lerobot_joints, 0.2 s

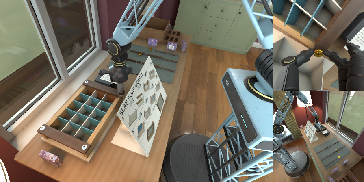R joints -6 42 -16 110 22 30 46, 678 -78 117, 1 0 -100, 32 -95 1, 31, tips 0 -28 176, 30 97 175, 0 26 178, -30 98 175. Torso joints 604. Base. Camera 549 500 726, 4 -70 -72, -99 -12 6
{"j1.pos": -5.7, "j2.pos": 41.7, "j3.pos": -16.3, "j4.pos": 110.3, "j5.pos": 21.6, "j6.pos": 30.2, "j7.pos": 45.7, "grip.pos": 20, "thumb_x.pos": 0.0, "thumb_y.pos": -27.8, "thumb_z.pos": 175.7, "index_x.pos": 30.3, "index_y.pos": 97.1, "index_z.pos": 175.4, "middle_x.pos": 0.0, "middle_y.pos": 26.2, "middle_z.pos": 177.6, "ring_x.pos": -30.3, "ring_y.pos": 97.7, "ring_z.pos": 174.8, "t1.pos": 603.8, "forward.pos": 0.0, "left.pos": 0.0, "turn_left.pos": 0.0}

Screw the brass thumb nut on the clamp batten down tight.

{"j1.pos": -0.3, "j2.pos": 41.0, "j3.pos": -9.7, "j4.pos": 110.3, "j5.pos": 13.5, "j6.pos": 29.2, "j7.pos": 26.3, "grip.pos": 24, "thumb_x.pos": 0.0, "thumb_y.pos": -31.1, "thumb_z.pos": 175.6, "index_x.pos": 30.3, "index_y.pos": 114.6, "index_z.pos": 165.0, "middle_x.pos": 0.0, "middle_y.pos": 28.6, "middle_z.pos": 177.6, "ring_x.pos": -30.3, "ring_y.pos": 115.1, "ring_z.pos": 164.4, "t1.pos": 603.8, "forward.pos": -0.1, "left.pos": 0.0, "turn_left.pos": 0.0}
